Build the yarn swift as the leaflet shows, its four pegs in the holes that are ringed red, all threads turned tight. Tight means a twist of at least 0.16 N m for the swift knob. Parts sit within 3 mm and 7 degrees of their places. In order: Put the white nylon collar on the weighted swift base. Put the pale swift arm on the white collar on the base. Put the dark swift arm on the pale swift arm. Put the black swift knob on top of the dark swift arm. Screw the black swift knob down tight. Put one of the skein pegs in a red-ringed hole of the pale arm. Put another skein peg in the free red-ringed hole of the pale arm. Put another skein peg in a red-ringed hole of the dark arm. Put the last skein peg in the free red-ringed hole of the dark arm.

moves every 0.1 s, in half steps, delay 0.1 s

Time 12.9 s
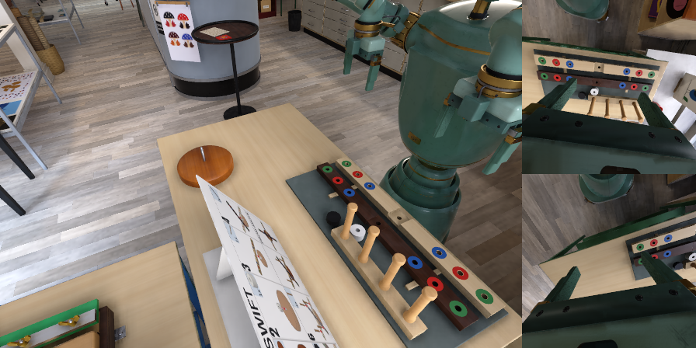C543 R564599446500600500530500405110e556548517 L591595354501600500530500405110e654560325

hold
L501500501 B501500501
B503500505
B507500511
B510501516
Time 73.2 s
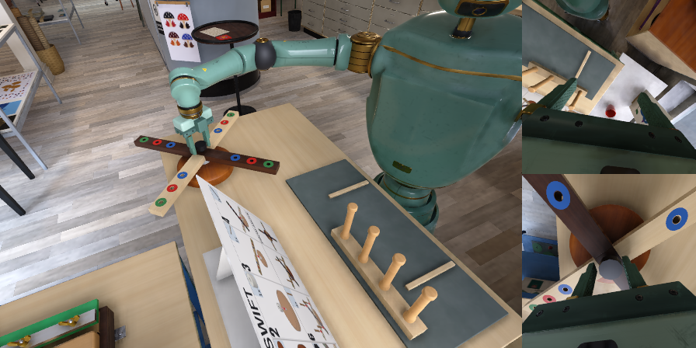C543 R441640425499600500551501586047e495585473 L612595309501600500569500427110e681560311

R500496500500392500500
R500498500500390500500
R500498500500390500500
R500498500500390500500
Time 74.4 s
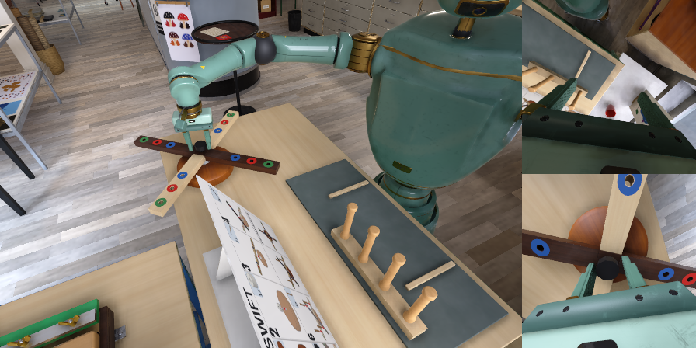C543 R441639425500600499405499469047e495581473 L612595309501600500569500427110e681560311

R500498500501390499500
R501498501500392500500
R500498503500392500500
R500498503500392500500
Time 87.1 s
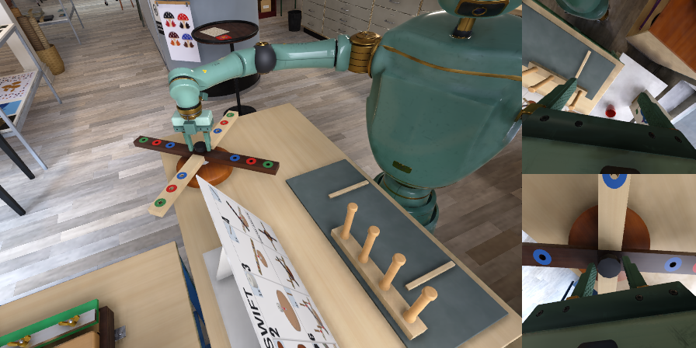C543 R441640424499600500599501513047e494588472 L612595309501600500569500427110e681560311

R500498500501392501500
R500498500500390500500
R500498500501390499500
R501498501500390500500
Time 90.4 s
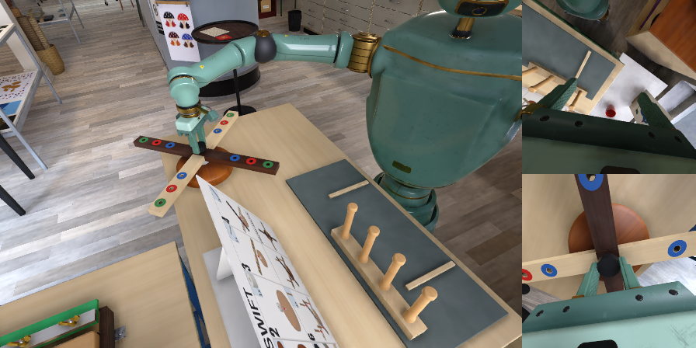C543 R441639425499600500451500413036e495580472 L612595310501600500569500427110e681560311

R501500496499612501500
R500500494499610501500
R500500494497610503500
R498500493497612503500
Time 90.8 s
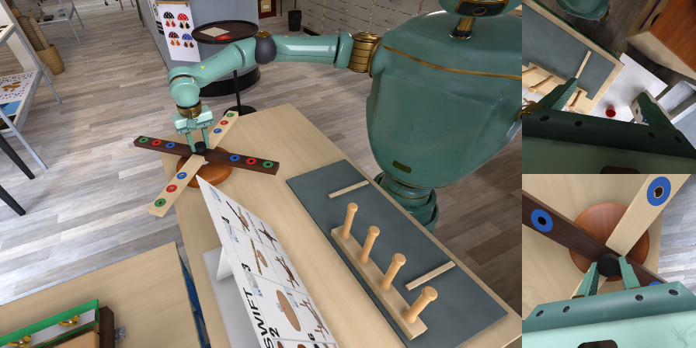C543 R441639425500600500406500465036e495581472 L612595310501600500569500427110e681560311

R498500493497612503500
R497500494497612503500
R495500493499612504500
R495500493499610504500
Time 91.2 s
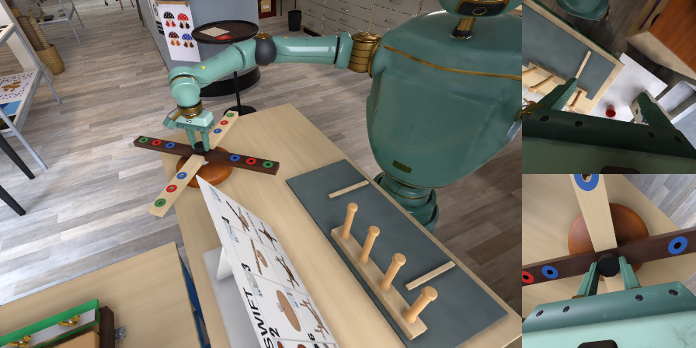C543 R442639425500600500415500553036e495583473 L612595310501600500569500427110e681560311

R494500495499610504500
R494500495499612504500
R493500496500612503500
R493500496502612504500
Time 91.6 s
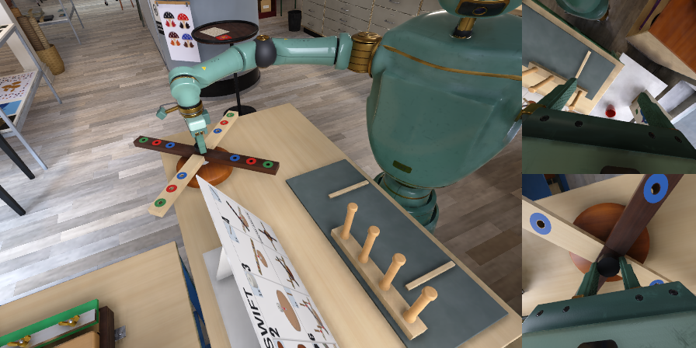C543 R442639425500600500470500595036e495584473 L612595310501600500569500427110e681560311

R493500496502612504500
R493502499502612504500
R493502499503610503500
R494502500501610501500
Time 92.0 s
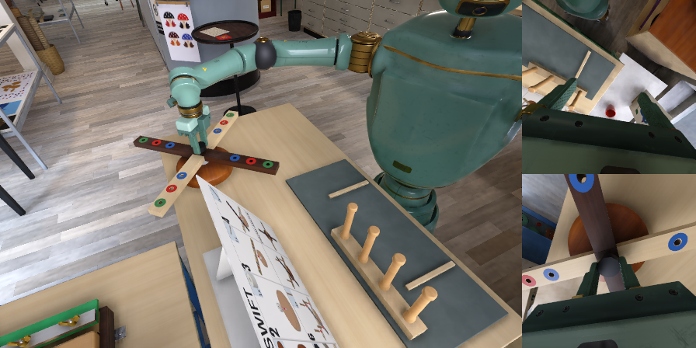C543 R442639424499600500556501583036e494586473 L612595310501600500569500427110e681560311

R496502502501612501500
R496502502501612501500
R497502503501612501500
R499502501500602500500
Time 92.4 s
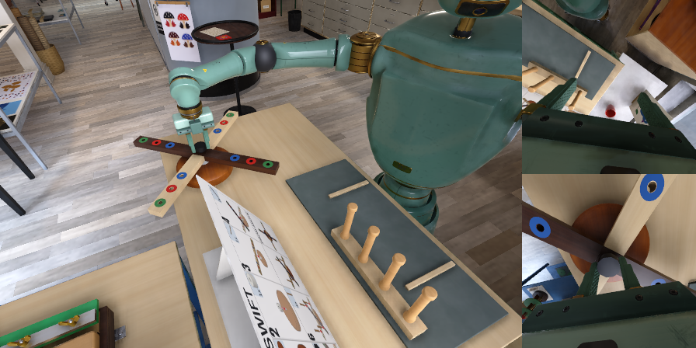C543 R441639424499600500596501527036e494587473 L612595309501600500569500427110e681560311

R499502501500564500500
R500502503
hold
hold
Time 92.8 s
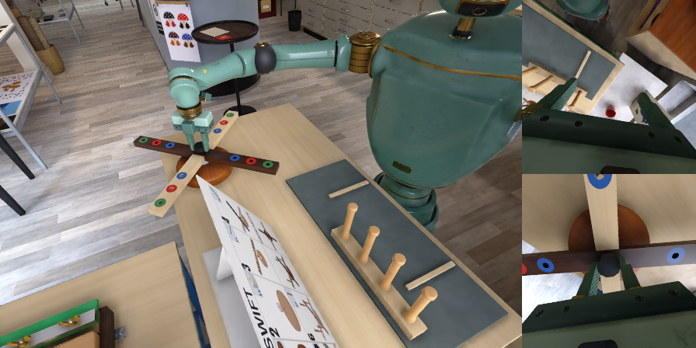C543 R441639424499600500598501479036e494588472 L612595309501600500569500427110e681560311

R501500501500500500500
hold
hold
hold
R501498501
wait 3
R501498501500500500514
R501498501500500500511
R501498501500498500500
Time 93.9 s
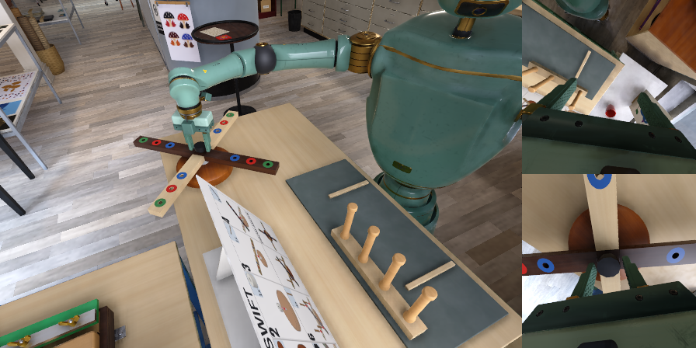C543 R441639424499600500598501479046e494588472 L612595310501600500569500427110e681560311

R500500500501468499500
R500502500501426499500
R499500501500400500500
R500498503500392500500
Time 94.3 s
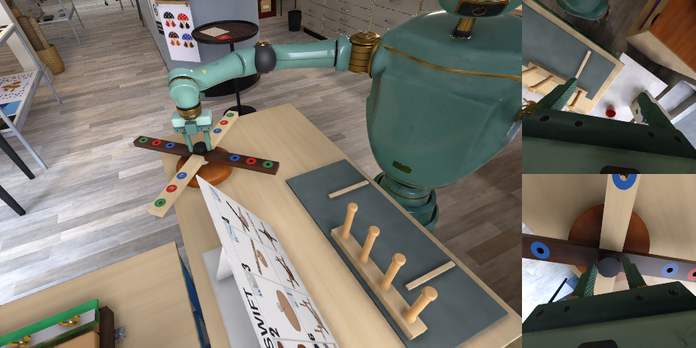C543 R441639424499600500597501524047e494587472 L612595309501600500569500427110e681560311

R500498503501390501500
R500500500500390500500
R500498500500390500500
R500498500500390500500
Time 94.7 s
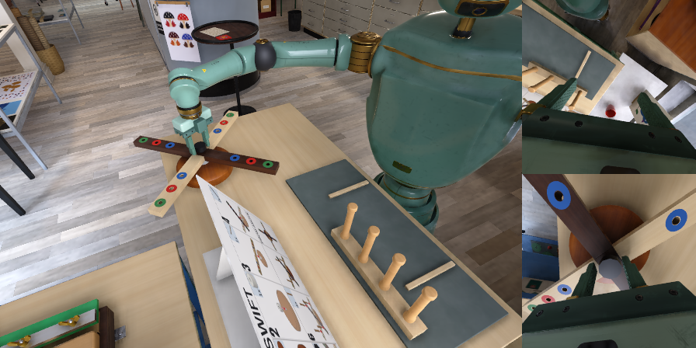C543 R441639424499600500550500587047e494586472 L612595309501600500569500427110e681560311

R500498500500390500500
R500498500500390500500
R500498500500390500500
R500498500500390500500
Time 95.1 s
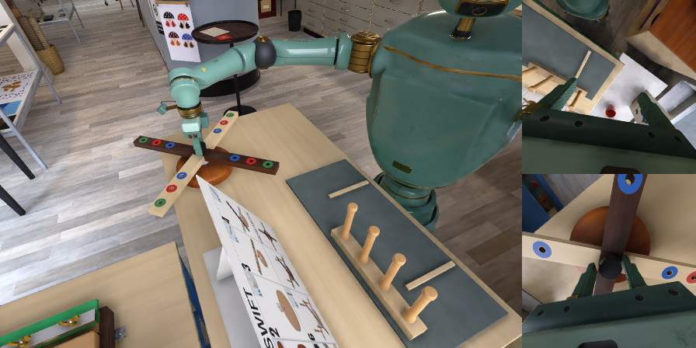C543 R441639424498600500472500596047e494584473 L612595309501600500569500427110e681560311

R500496500500390500500
R501498501500390500500
R501498501500390500500
R501498501500390500500
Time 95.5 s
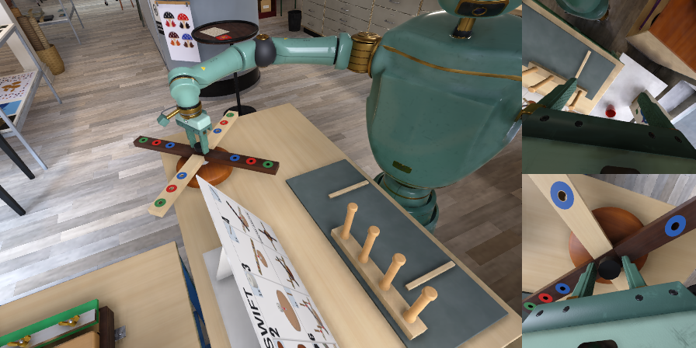C543 R441639424499600499416499555047e495583473 L612595309501600500569500427110e681560311

R500498500500390500500
R500498500501390501500
R500498500501390501500
R501498501501390499500
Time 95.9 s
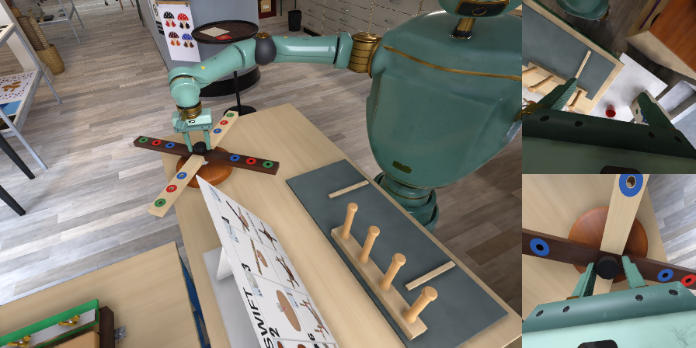C543 R441639424498600499403498477047e495581473 L612595309501600500569500427110e681560311

R501498501501390499500
R500498500501390499500
R500498500500390500500
R500498500500392500500
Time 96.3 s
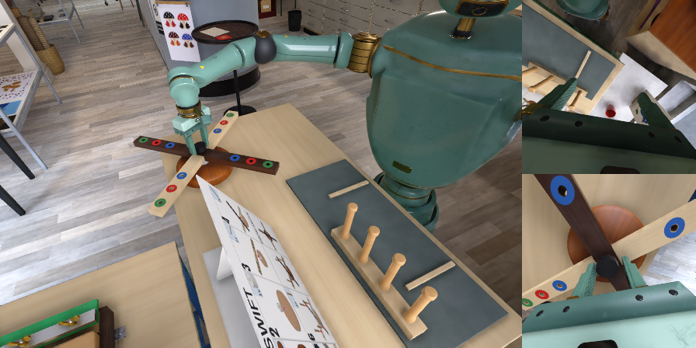C543 R441639424499600499458499409047e495580472 L612595309501600500569500427110e681560311

R501500501501422501500
R501498501500466500500
hold
R500498500500500500460
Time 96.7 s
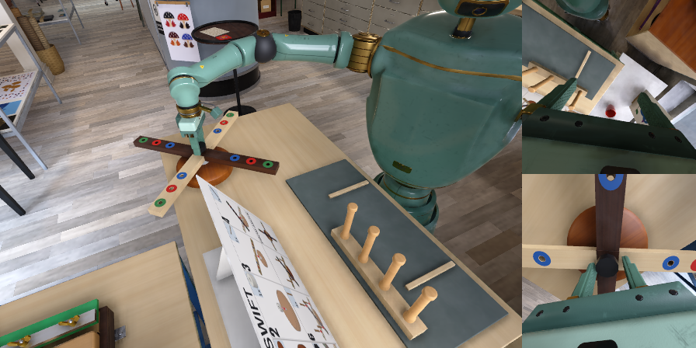C543 R441639424499600499492499400047e495579472 L612595309501600500569500427110e681560311

R500500500500500500460
R501500501500500500460
R501500499500500500490
R503500497500502500490
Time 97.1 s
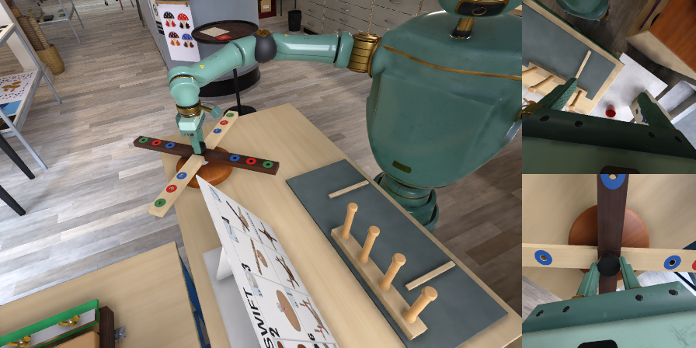C543 R441639425499600500492500400036e495579472 L612595310501600500569500427110e681560311

R501500496500532500490
R501500496499574499500
R501500496497602500500
R501500496499610501500
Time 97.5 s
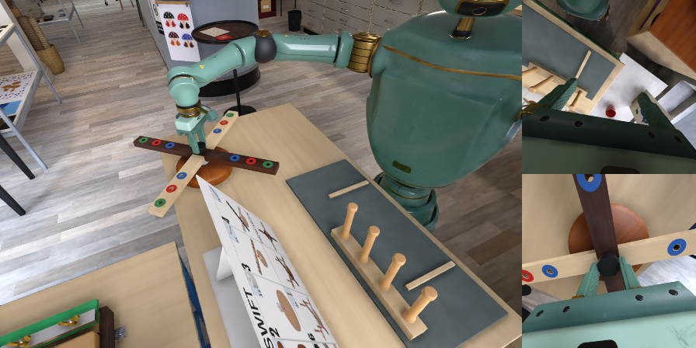C543 R441639425499600500450500413036e495580472 L612595310501600500569500427110e681560311

R501500496497610500500
R500500494497610500500
R500500494499610501500
R498500493497610503500
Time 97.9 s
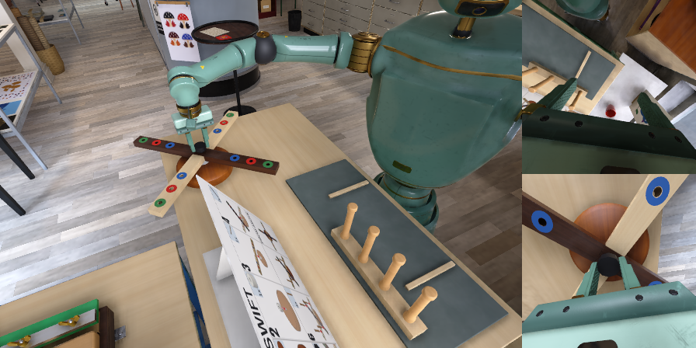C543 R441639425500600500403500475036e495581472 L612595310501600500569500427110e681560311

R498500493497612503500
R497500492497612503500
R497502492497610503500
R495502493499610504500
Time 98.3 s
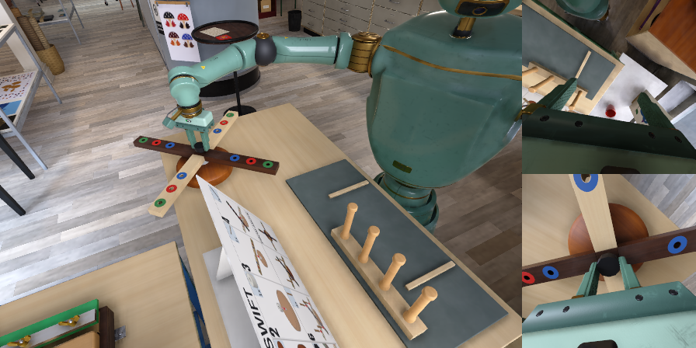C543 R441639425500600500415500553036e495582473 L612595310501600500569500427110e681560311

R495502493499610504500
R494502495499610504500
R494502495499610504500
R494502495502610504500
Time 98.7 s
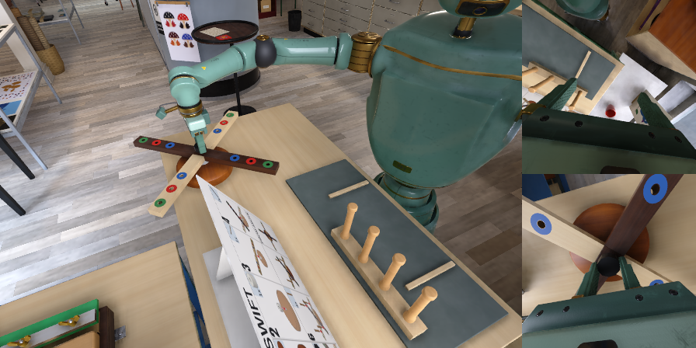C543 R442639425500600500479500598036e495584473 L612595310501600500569500427110e681560311

R493502496502610504500
R493502496502610504500
R494502497502610504500
R494502497502610504500
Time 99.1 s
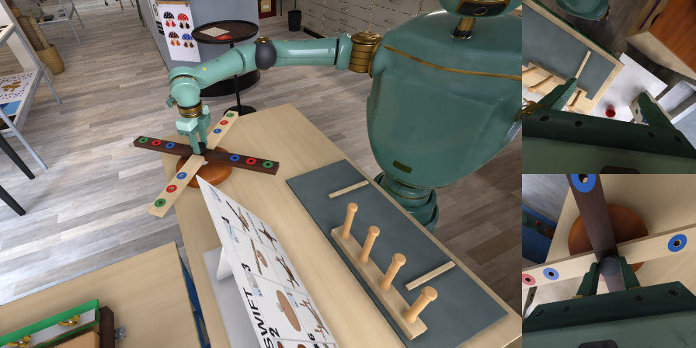C543 R441639424499600500555501584036e494586473 L612595310501600500569500427110e681560311

R496502499501610501500
R496502499501610501500
R496504499501598501500
R497504500501580501500
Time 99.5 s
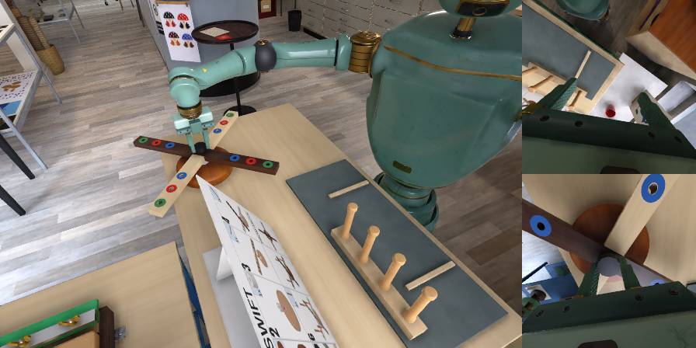C543 R441639424499600500597501522036e494587472 L612595310501600500569500427110e681560311

R497504500501560501500
R499504501500548500500
R499504501500538500500
R499504501501530501500
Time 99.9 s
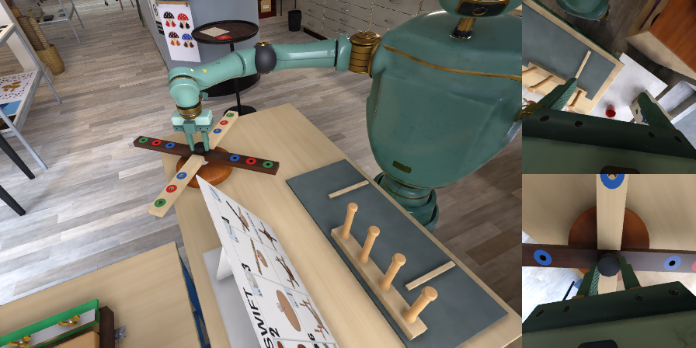C543 R441639424499600500599501487036e494588472 L612595309501600500569500427110e681560311

R500504500501518501500
hold
hold
R500500500500500500500
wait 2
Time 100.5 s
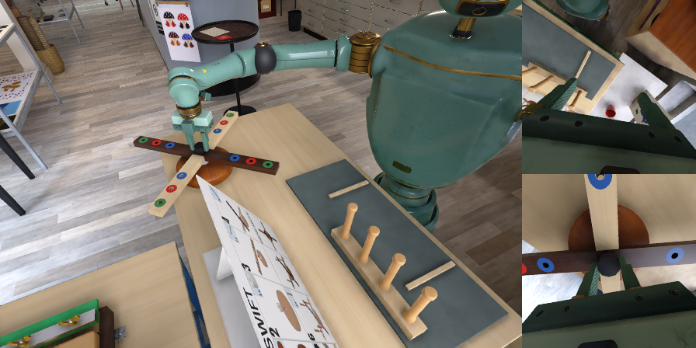C543 R441639424499600500598501480036e494588472 L612595310501600500569500427110e681560311

hold
R500500500500500500515
hold
hold
hold
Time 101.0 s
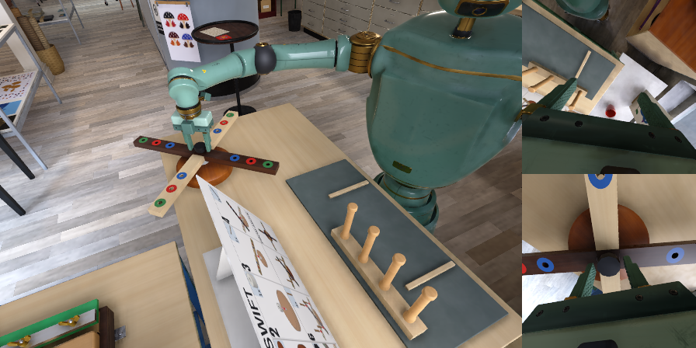C543 R441639424499600500598501480051e494588472 L612595309501600500569500427110e681560311

R501494501
R501470501500502500500
R507446495499500501500
R532440475496490502500
R559448454492482500495
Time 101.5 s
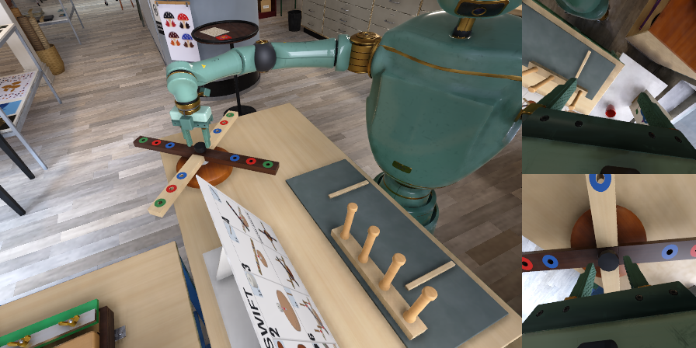C543 R442632423499600499598501480051e494585473 L612595309501600500569500427110e681560311

R577458440490480499500
R582464437490482499500
R585472434492484500500
R586476433493484499500
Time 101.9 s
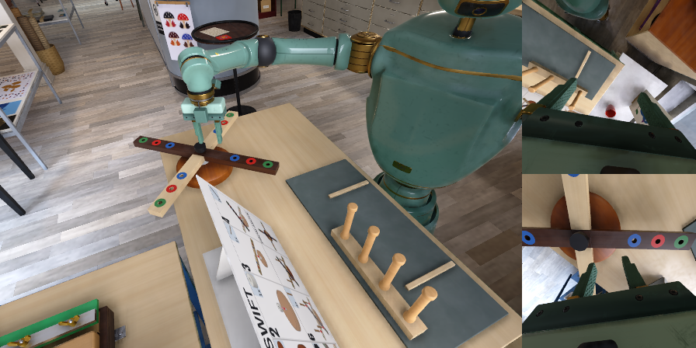C543 R458623411499600493600501494046e495583474 L612595310501600500569500427110e681560311

R588478431491484498500
R588480431491484498500
R589482433491484498500
R588484434491486498500
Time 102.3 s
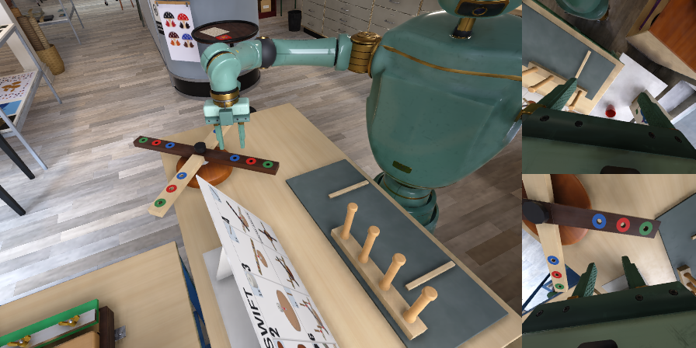C543 R476619396500599487600501505046e494584469 L612595310501600500569500427110e681560311

R586484433493486499500
R586486433494484497500
R588488431493484496500
R589490433491486498500
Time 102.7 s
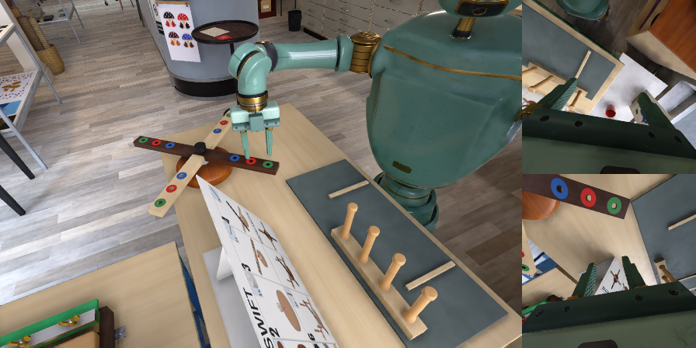C543 R494616382503598483599500516046e495584458 L612595309501600500569500427110e681560311

R588490434491486498500
R588492434491484498500
R588496434493484496500
R588498434491484498500
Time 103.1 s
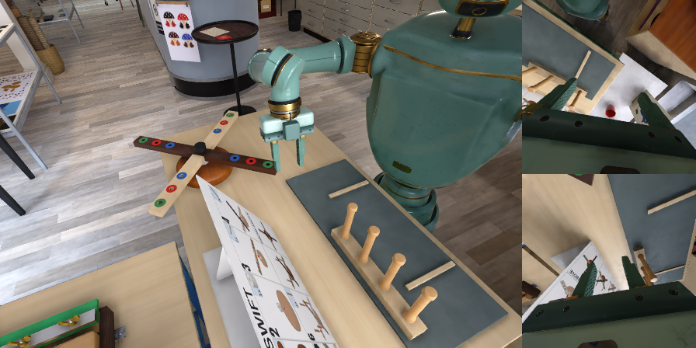C543 R512614367506597478596500527046e498586444 L612595310501600500569500427110e681560311

R588502434491484498500
R588506434491484498500
R585512437493484496500
R577520443493484496500
